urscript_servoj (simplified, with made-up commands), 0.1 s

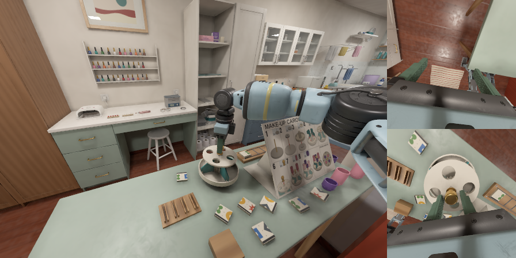R joints 147 40 -117 77 111 -86 165, 599 -314 160, 0 0 -100, 71 -70 0, 39. L joints 139 91 -87 127 -77 107 -142, 344 428 169, 1 0 -100, 0 -100 0, 110. Torso joints 361. Base. Camera 215 -34 473, 83 -33 -44, -37 -93 0
right: servoj([2.5594, 0.7052, -2.0455, 1.3394, 1.9442, -1.4973, 2.8871])
right: rq_move(164)
left: servoj([2.4181, 1.5890, -1.5161, 2.2208, -1.3516, 1.8613, -2.4789])
left: rq_move(0)
set_torso([0.361])
set_base([0.000, 0.000, 0.0000])

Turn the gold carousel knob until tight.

right: servoj([2.5561, 0.7051, -2.0403, 1.3384, 1.9414, -1.4993, 2.8518])
set_base([0.000, 0.000, 0.0001])
